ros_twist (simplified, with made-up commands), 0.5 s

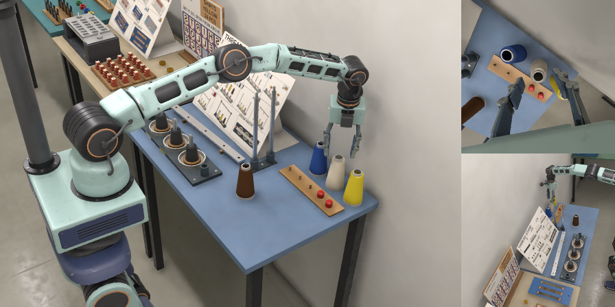R 734 -40 145, 5 7 -100, 80 -60 0, 64. Base. Camera -187 -1024 1151, 38 69 -62, 87 -49 0

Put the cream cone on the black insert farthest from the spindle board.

twist: {linear: {x: 0.000, y: 0.001, z: -0.092}, angular: {x: 0.00, y: 0.00, z: 0.00}}
gripper: {position: 0.064}
cmd_vel: {linear: {x: 0.000, y: 0.000}, angular: {z: 0.000}}
